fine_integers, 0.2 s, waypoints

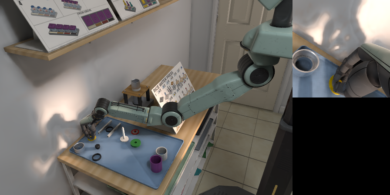R 793 347 36, 0 0 -100, 100 5 0, 3, tips 20 45 149, 31 65 150, 8 70 150, -13 49 71. Base. Camera -70 902 877, 53 -66 -53, -80 -59 -6
79257,34713,3561,21678,22733,-21,348,2005,4485,14889,3057,6497,14971,842,6990,15037,-1326,4934,7090,0,0,0

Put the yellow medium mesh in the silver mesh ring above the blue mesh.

79265,34723,4245,21672,22735,-11,0,2039,5228,14675,3023,6374,14930,814,6463,14838,-1326,5021,6915,-14,0,3
